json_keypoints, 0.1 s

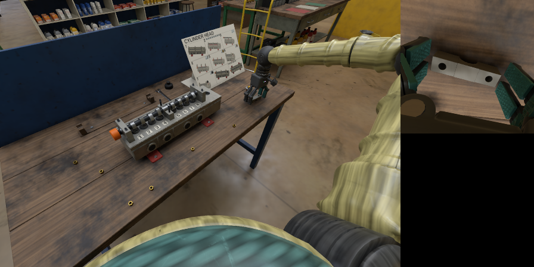R 737 -613 17, 1 0 -100, -20 98 0, 100. Base. Camera 124 -31 570, 63 -26 -73, -38 -92 0
{"arm": {"points": [735.6, -612.7, 137.0, 748.4, -671.5, 17.1, 724.7, -554.3, 16.8]}, "base": [0.0, 0.0, 0.000]}

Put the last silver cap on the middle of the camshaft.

{"arm": {"points": [736.3, -613.0, 136.5, 746.5, -661.4, 16.6, 727.7, -564.8, 16.4]}}
